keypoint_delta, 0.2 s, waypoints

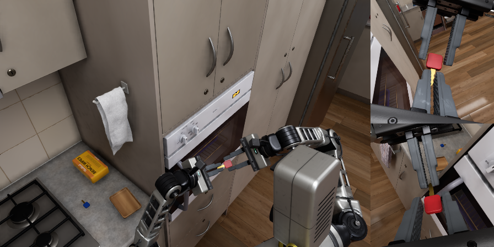R 153 730 608, -76 65 6, -37 -51 78, 28. L 113 741 596, 77 31 57, 38 49 -78, 6. Camera 1135, 0 67 74, 100 0 0

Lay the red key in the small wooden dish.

R500500500508512481491488518 L500500500498497505502503495
